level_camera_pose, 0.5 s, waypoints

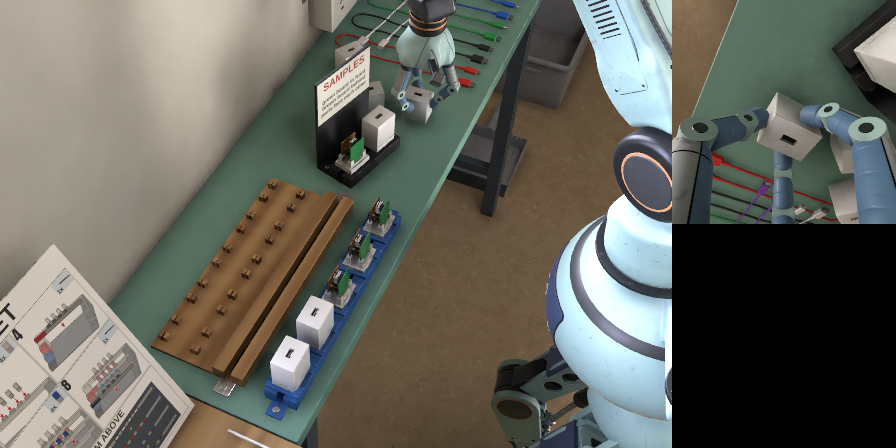R 141 983 1116, 0 100 0, -92 0 38, 34, tips 0 -23 146, 22 12 146, -23 12 146. Base. Camera 1031, 0 76 65, 100 0 0
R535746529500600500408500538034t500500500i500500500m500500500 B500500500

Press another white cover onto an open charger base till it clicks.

R533727524500600500401500512019t500506498i490495496m512495496
